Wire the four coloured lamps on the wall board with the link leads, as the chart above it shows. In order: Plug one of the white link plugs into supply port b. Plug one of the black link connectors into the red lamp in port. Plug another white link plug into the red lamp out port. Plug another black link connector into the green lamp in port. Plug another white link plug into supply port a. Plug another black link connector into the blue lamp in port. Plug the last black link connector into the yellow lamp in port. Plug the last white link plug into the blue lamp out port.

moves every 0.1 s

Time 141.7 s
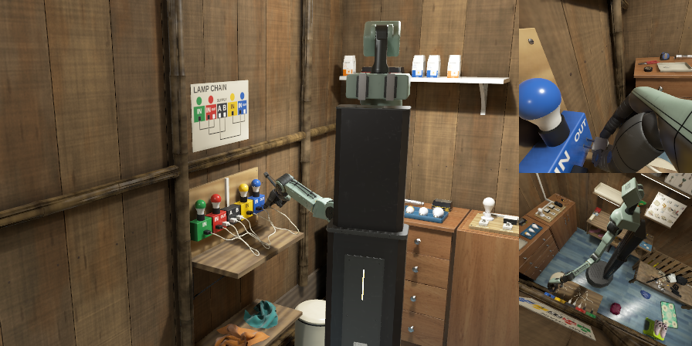C513 R508679861444575536555501583009t519536649i521573650m509554576r487552568e578651745

hold
R499499500
R500500500
R501501501
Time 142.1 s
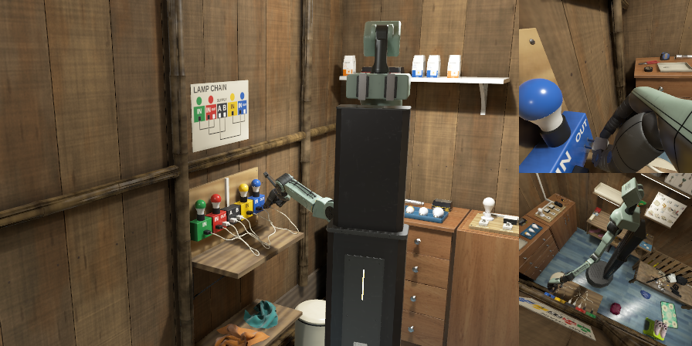C513 R508679861444575536555501583009t519536649i521573650m509554576r487552568e578651746

R500501501499500499500
R498499501498500498500
R497497501498500497500t503516495
R498498501498500497500
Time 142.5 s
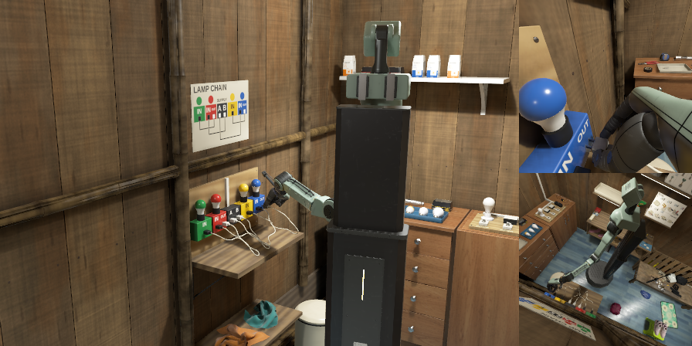C513 R507678861446577534555502583009t519536648i521573650m509554576r487552568e576650747

hold
hold
hold
R497500501499502500500t504521493i504479492
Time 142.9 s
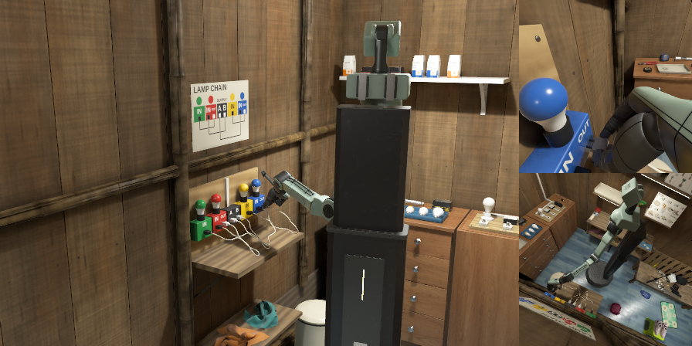C513 R507678861447578533556502583009t520536648i521574650m509554576r487552568e576649748

R495500502498503501500t504523493i504478492
R493500503497504502500i504477491
R491501504497505502500
R491501504497505502500
